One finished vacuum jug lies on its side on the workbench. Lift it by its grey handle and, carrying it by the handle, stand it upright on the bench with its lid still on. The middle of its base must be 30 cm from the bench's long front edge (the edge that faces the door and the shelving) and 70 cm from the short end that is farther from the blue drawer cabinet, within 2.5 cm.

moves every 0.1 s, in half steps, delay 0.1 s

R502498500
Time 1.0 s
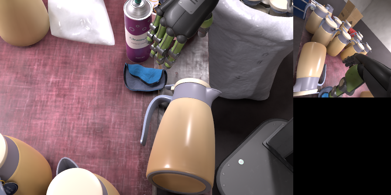C566 R520644343500600500426500433084t516498613i525600610m507602614r489602610l471598591e571578299

hold
Rr499492502l500498501
R502500498r498467499l501481506
Ri501500500r499447479l502457498
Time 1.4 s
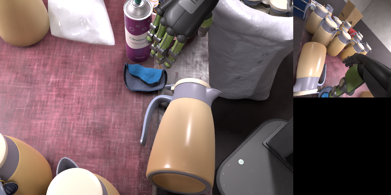C566 R520644343500600500426500433084t516498613i525600610m507602614r488596612l471595592e571579299

Rr500457457l503451476
Rr501480457l503469463
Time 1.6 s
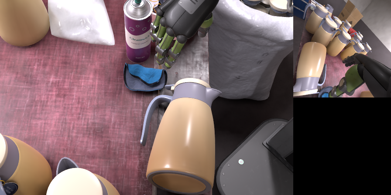C566 R520645343500600500426500433084t516498613i526600610m507602614r487555600l472564594e571579299

Rl501490472
Rl500501488
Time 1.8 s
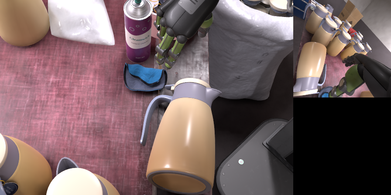C566 R520645343500600500426500433084t516498613i526600610m507602614r488546567l474544563e571579299

Rr500500497l500500495
hold
